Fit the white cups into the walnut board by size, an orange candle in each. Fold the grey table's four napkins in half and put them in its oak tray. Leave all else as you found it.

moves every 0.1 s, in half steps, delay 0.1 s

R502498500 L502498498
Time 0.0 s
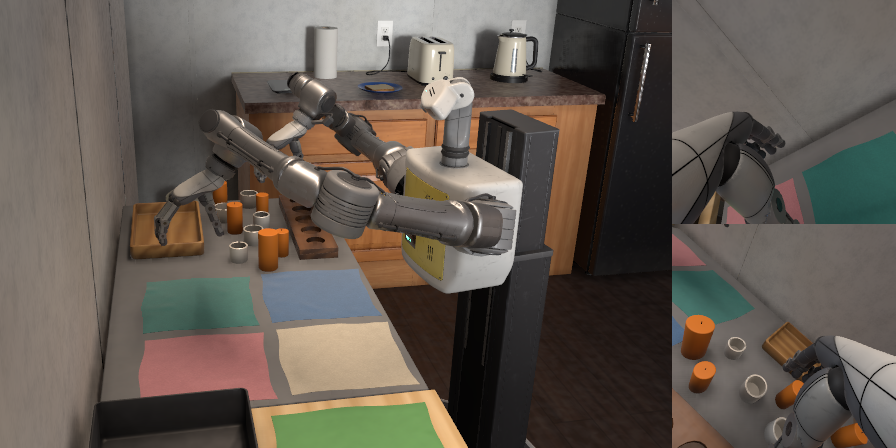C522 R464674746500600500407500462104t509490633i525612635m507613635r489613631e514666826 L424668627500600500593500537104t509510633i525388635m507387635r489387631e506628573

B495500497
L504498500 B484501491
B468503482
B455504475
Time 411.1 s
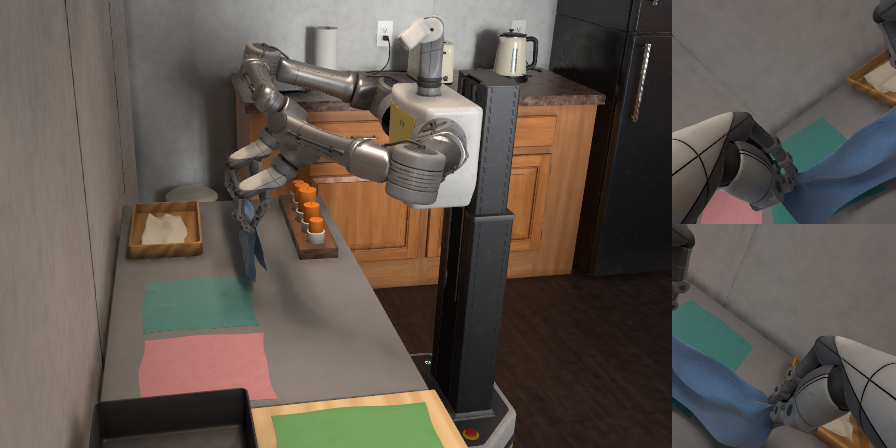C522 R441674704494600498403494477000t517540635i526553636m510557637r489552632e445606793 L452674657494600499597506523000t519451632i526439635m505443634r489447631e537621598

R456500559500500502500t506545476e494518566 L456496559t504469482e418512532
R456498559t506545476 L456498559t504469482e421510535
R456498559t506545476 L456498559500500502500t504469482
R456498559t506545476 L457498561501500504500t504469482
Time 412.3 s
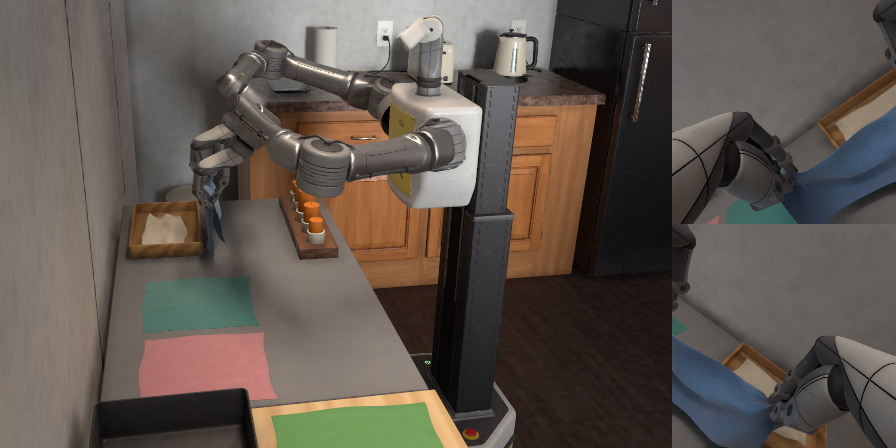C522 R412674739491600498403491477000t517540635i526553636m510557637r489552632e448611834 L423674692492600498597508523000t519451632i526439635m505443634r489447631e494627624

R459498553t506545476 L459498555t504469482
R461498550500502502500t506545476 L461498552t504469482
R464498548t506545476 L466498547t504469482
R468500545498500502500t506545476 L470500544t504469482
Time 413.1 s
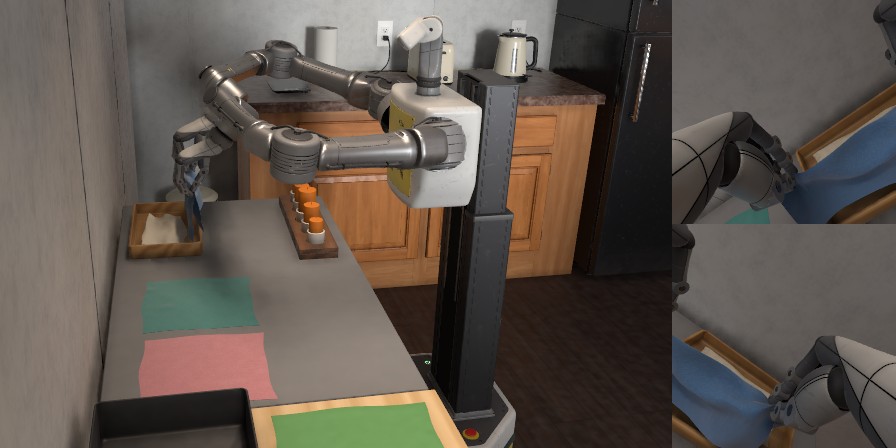C522 R395675761490599497403490477000t517540635i526553636m510557637r489552632e455613850 L406674714491600497597510523000t519451632i526439635m505443634r489447631e479627645

R489502527t506545476 L489504527t504469482
R490502522t506545476 L490504522t504469482
R491502518t506545476 L491502518t504469482
R495502515t506545476 L492502514t504469482
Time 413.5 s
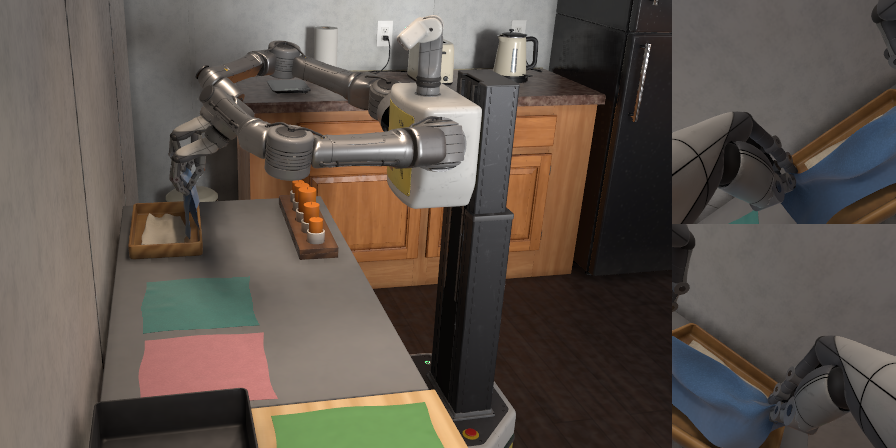C522 R392676766490599497403490477000t517540635i526553636m510557637r489552632e457614854 L403676720491600497597510523000t519451632i526439635m505443634r489447631e476628651

R498500511t506545476 L496500511t504469482
R499498506t506545476 L499498506t504469482
R500498502t506545476 Lt504469482
Rt506545476 L502498500t504469482
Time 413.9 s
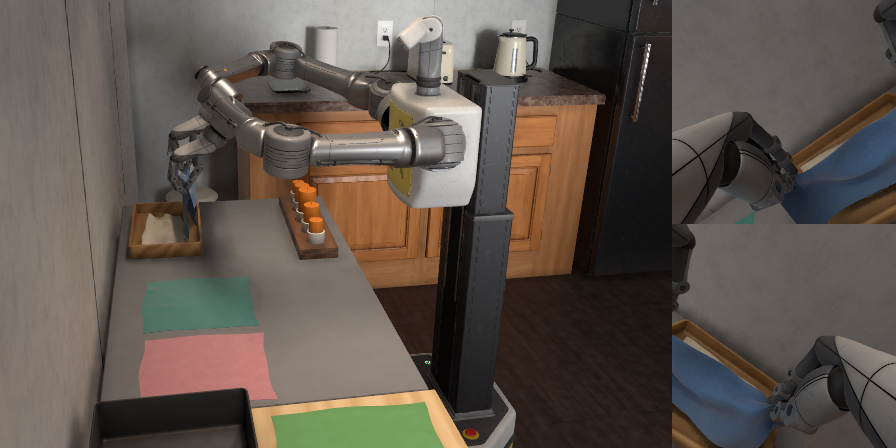C522 R391676770490599497403490477000t517540635i526553636m510557637r489552632e458615855 L401676723490599497597510523000t519451632i526439635m505443634r489447631e475628654

Rt506545476 Lt504469482
Rt506545476 Lt504469482
Rt506545476 Lt504469482
Rt506545476 L504498499t504469482
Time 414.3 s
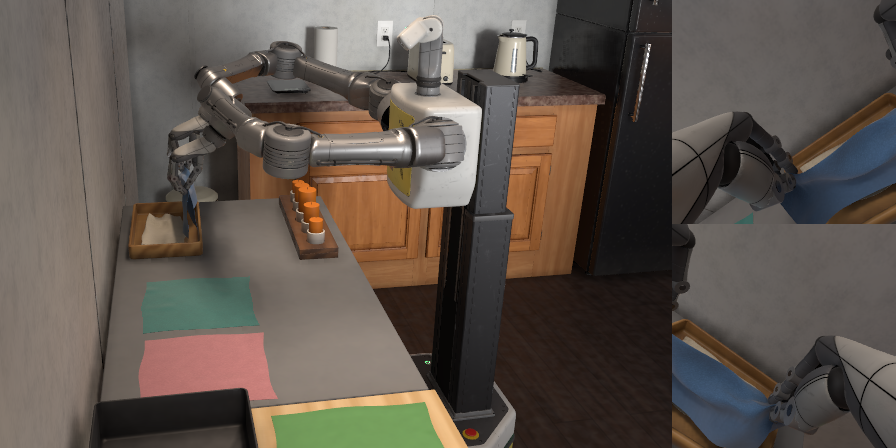C522 R390676770490599497403490477000t517540635i526553636m510557637r489552632e458615855 L401676723490599497597510523000t519451632i526439635m505443634r489447631e475628654

R504496497t506545476 L506498497t504469482
R503496495t506545476 Lt504469482
Rt506545476 Lt504469482
R504498497t506545476 L504498497t504469482
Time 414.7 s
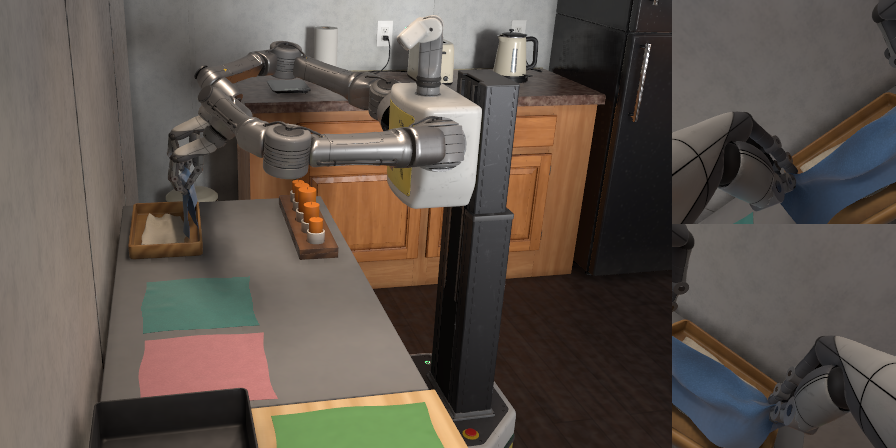C522 R391676769490599497403490477000t517540635i526553636m510557637r489552632e458615855 L402676723490599497597510523000t519451632i526439635m505443634r489447631e475628653

Rt506545476 Lt504469482
Rt506545476 Lt504469482
Rt506545476 Lt504469482
Rt506545476 Lt504469482
Rt506545476 Lt504469482
Rt506545476 Lt504469482
R504500499t506545476 L504500499t504469482
R504502499t506545476 L504502499t504469482
R504504499t506545476 L504504501t504469482
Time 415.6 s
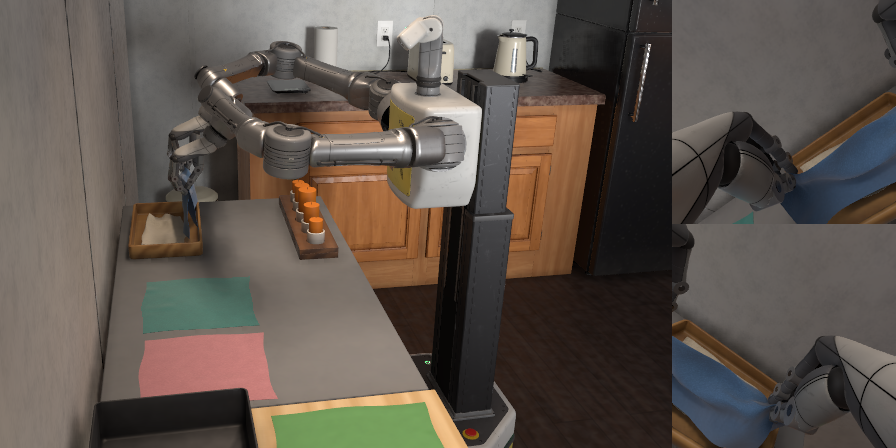C522 R391676769490599497403490477000t517540635i526553636m510557637r489552632e458615855 L402676723490599497597510523000t519451632i526439635m505443634r489447631e475628653

R504506499t506545476 L504506501t504469482
R504508501t506545476 L504508501t504469482
R504510501502500500500t506545476 L504512501t504469482
R506510501t506545476 L504514501t504469482
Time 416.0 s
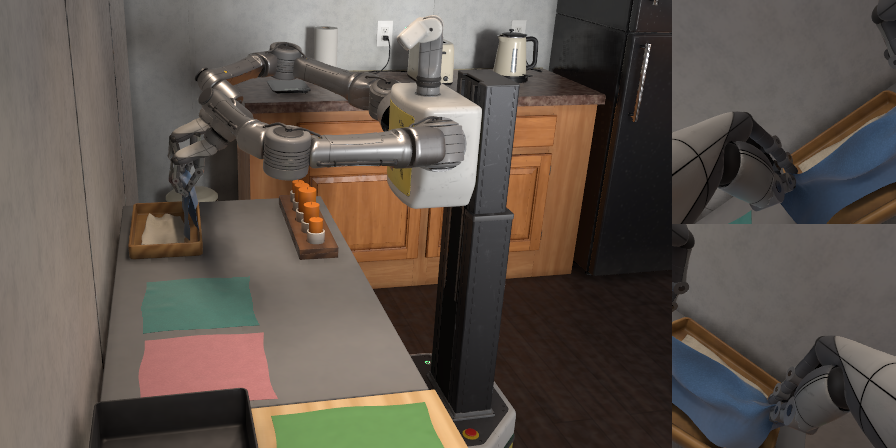C522 R391678770490599497403490477000t517540635i526553636m510557637r489552632e458615855 L402678723490599497597510523000t519451632i526439635m505443634r489447631e475629653

R506514501t506545476e495506495 L504514501502500500500t504469482e498522502
R507516503t506545476e498506498 L504516501t504469482
R507518503t506545476 L500520500t504469482
R505520503t506545476 L496520499t504469482
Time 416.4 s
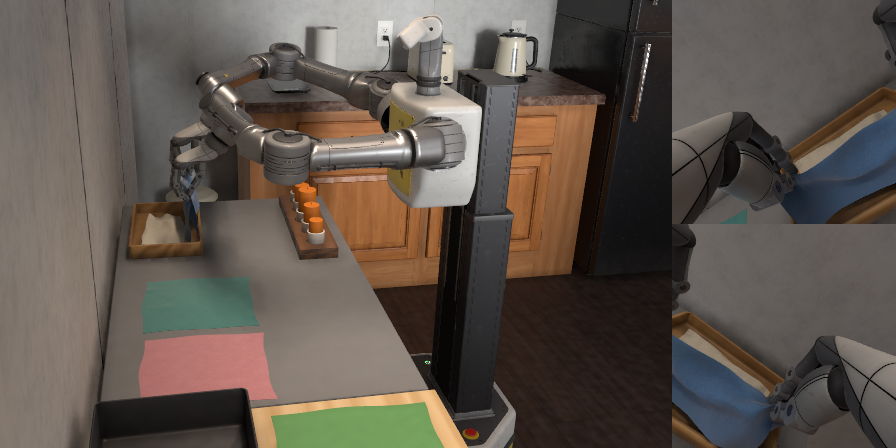C522 R392681770491600498403490477000t517540635i526553636m510557637r489552632e458616855 L402681724491600498597510523000t519451632i526439635m505443634r489447631e475632654

R502522502t506545476 L491518496t504469482
R498522498t506545476 L489518494500500502500t504469482
R493520497t506545476 L487518494t504469482
R491518496t506545476 L485518495t504469482
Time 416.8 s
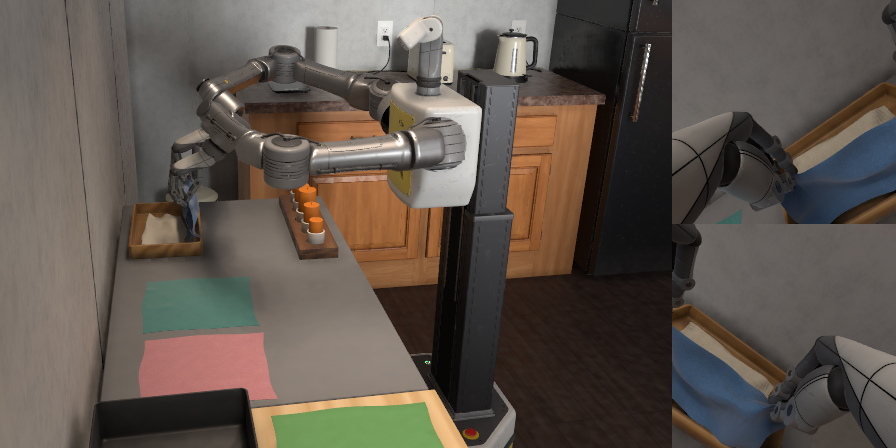C522 R392686771491600498403490477000t517540635i526553636m510557637r489552632e457618855 L400686724490600498597510523000t519451632i526439635m505443634r489447631e474635654

R489518494t506545476 L485516495t504469482
R487516494t506545476 L485514495t504469482
R485514497t506545476 L487516494t504469482
R485514495t506545476 L487516494t504469482
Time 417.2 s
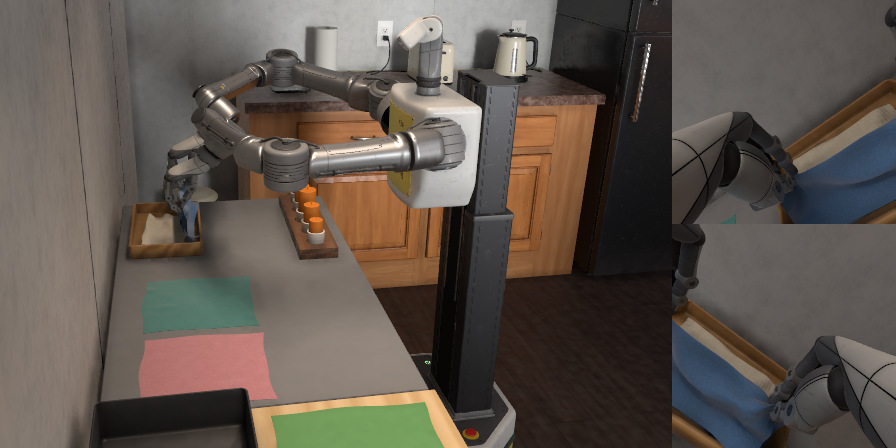C522 R389691770491600498403491477000t517540635i526553636m510557637r489552632e456621854 L396690723490599498597510523000t519451632i526439635m505443634r489447631e474637655

R485516495t506545476 L485516495t504469482
R485516495t506545476 L484516493t504469482
R485516495t506545476 L485516495t504469482
R487514494t506545476 L487514494t504469482
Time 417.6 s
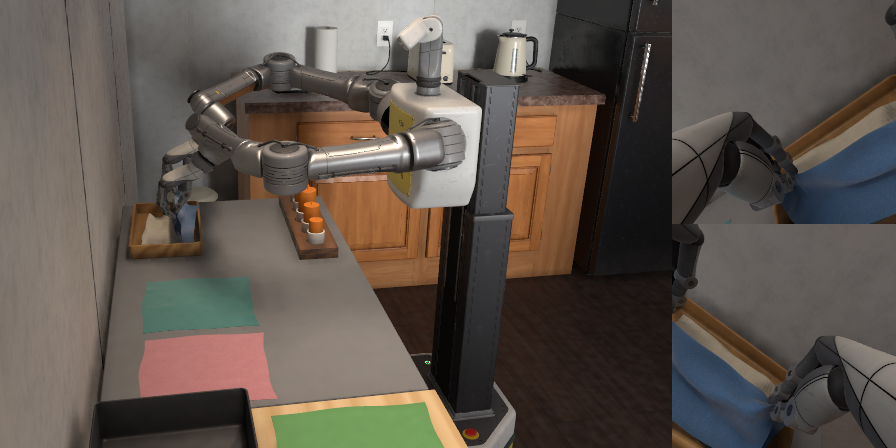C522 R385694770491600498403491477000t517540635i526553636m510557637r489552632e454623851 L393693722490599498597510523000t519451632i526439635m505443634r489447631e474639657

R487514494t506545476 L487514494t504469482
R487514494t506545476 L487514494t504469482
R485516495t506545476 L485516495t504469482
R485516495t506545476 L485516495t504469482
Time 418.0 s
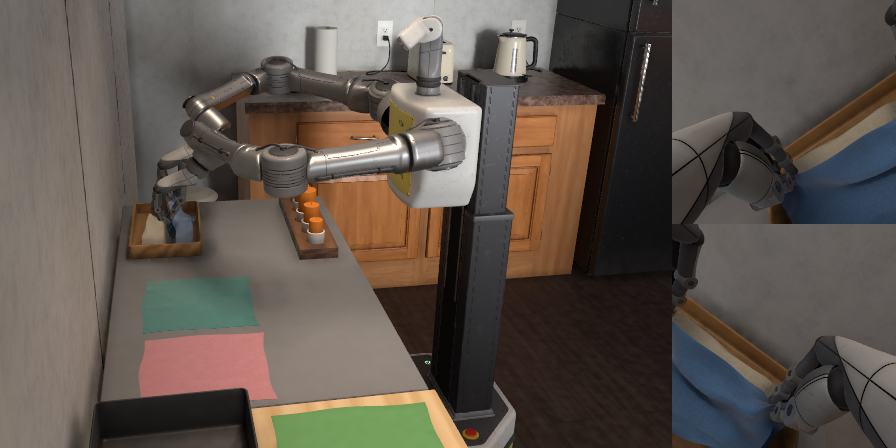C522 R381698769491600498403491477000t517540635i526553636m510557637r489552632e452626849 L389697721490599498597510523000t519451632i526439635m505443634r489447631e473641658

R485514495t506545476 L487516494t504469482
R489512494500500502500t506545476 L489514494t504469482
R489512496t506545476 L489512496t504469482
R491510496t506545476 L489510496t504469482
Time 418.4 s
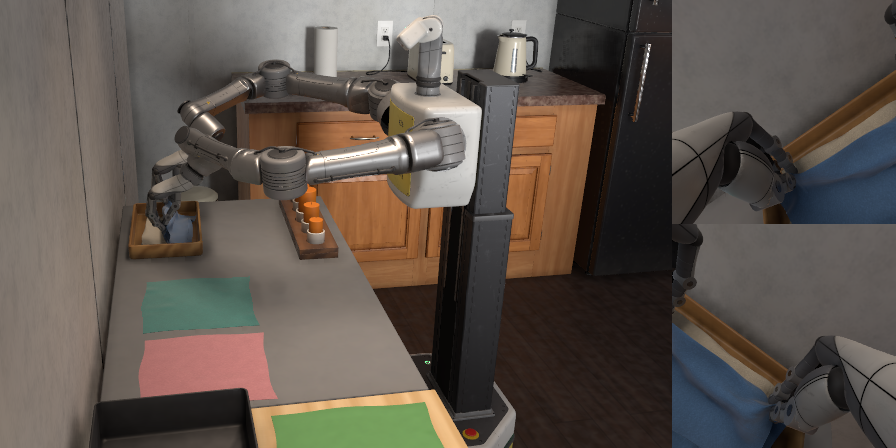C522 R378702768491600498403490477000t517540635i526553636m510557637r489552632e451628846 L386701720490599498597510523000t519451632i526439635m505443634r489447631e473643660

R491508498t506545476 L491510496t504469482
R493506497t506545476 L493508495t504469482
R495506497t506545476 L495506497t504469482
R495504497t506545476 L498504498t504469482
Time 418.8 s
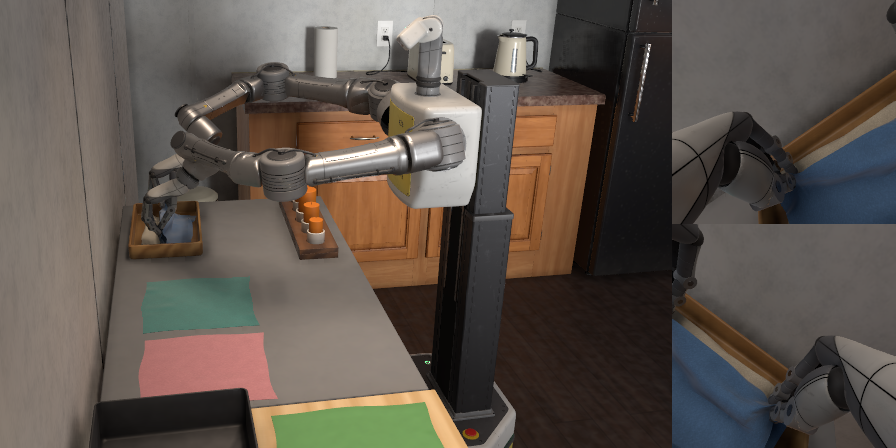C522 R376704767490600498403490477000t517540635i526553636m510557637r489552632e450630845 L383703720490599498597510523000t519451632i526439635m505443634r489447631e472644661

R497502496t506545476 L498502498t504469482
R500500498t506545476 L500500498t504469482
Rt506545476 L500498498t504469482
R502498500t506545476 L502498498t504469482
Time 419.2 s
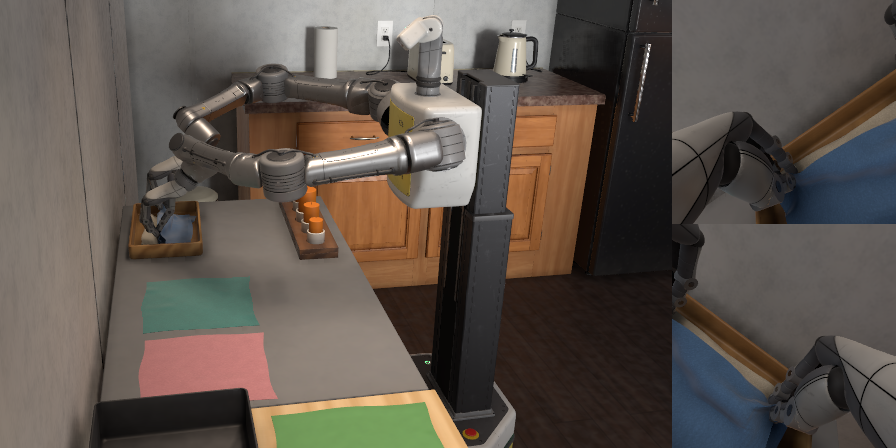C522 R374705767490599498403490477000t517540635i526554636m510557637r489552632e450631844 L382705720490599498597510523000t519451632i526439635m505443634r489447631e472645662

Rt506545476 Lt504469482
Rt506545476 Lt504469482
Rt506545476 Lt504469482
R502498498t506545476 Lt504469482
R502500498t506545476 L502502500t504469482
R502504498t506545476 L502506498t504469482
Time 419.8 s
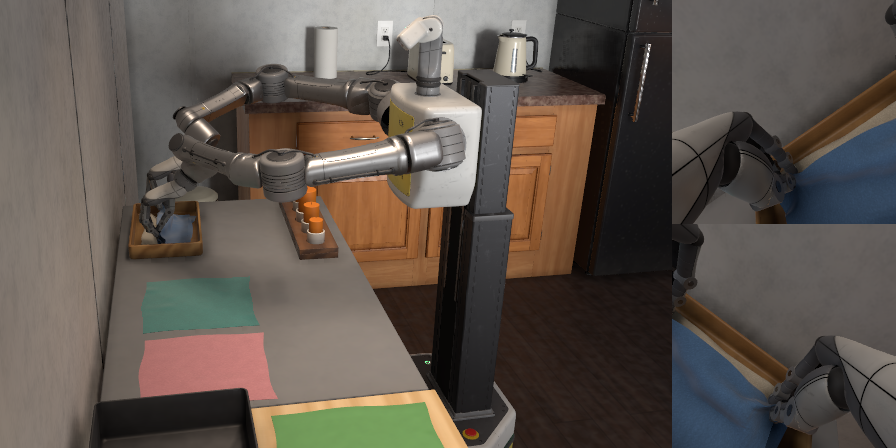C522 R374705767490599498403490477000t517540635i526553636m510557637r489552632e450631844 L382705719490599498597510523000t519451632i526439635m505443634r489447631e472645662

R500506498t506545476 L500508498t504469482
R498508498t506545476 L500510498t504469482
R498508498t506545476 L500510498t504469482
R500506498t506545476 L500510498t504469482
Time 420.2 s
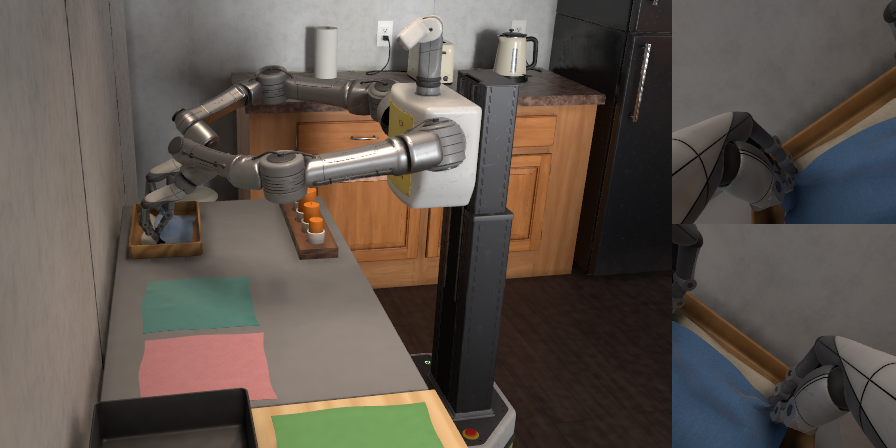C522 R373707767490599498403490477000t517540635i526554636m510557637r489552632e449632843 L381707719490599498597510523000t519451632i526439635m505443634r489447631e472646663

R499504496t506545476 L502506498t504469482
Rt506545476 L502504500t504469482
Rt506545476 Lt504469482
Rt506545476 L504498499t504469482
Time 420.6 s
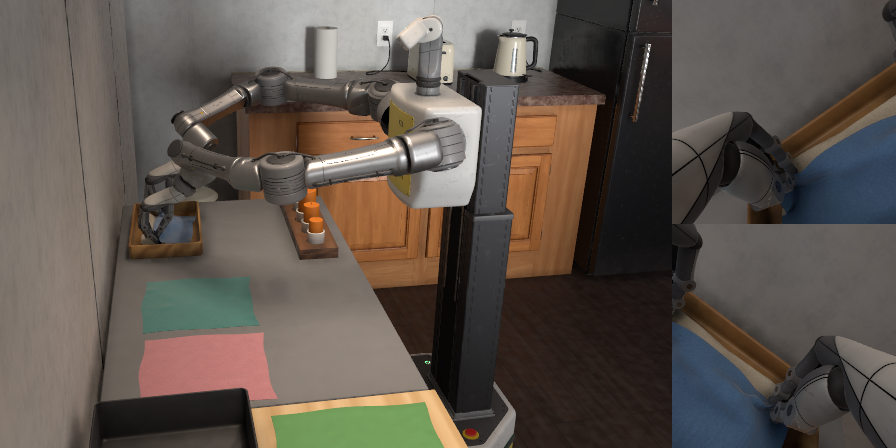C522 R373708766490599498403490477000t517540635i526554636m510557637r489552632e449633842 L381709719490599498597510523000t519451632i526439635m505443634r489447631e472647663

Rt506545476 Lt504469482
Rt506545476 Lt504469482
Rt506545476 Lt504469482
Rt505540480i494480490m496486493r500502500 Lt503473485i496520491m500507496r500498500
Rt502520491i498495497m497497496r500509500 L502498498t500491495i498507496m501498499r500491501
R500498498t499496498i500513500m498511499r500517500 L500498498t497513502i499492500m501487501r500483501
